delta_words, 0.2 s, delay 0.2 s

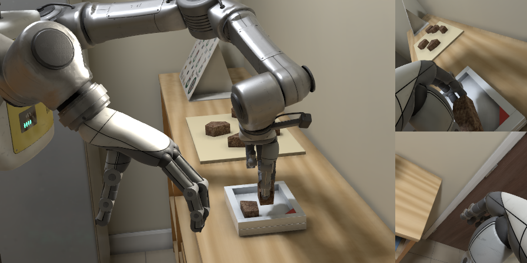R -80 337 740, 0 100 0, 99 0 -14, 104, tips 9 -10 133, 25 112 135, 7 113 135, -11 113 131. L 109 490 1188, 0 100 0, -8 0 -100, 57, tips 13 -13 134, 26 -87 135, 7 -87 135, -11 -47 60. Base. Camera 1427, -2 30 95, 100 6 0

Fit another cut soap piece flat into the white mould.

R right 0 L away 3 tipaway 0 close 15t501481497i499508499m500509498r500501500 B500500500
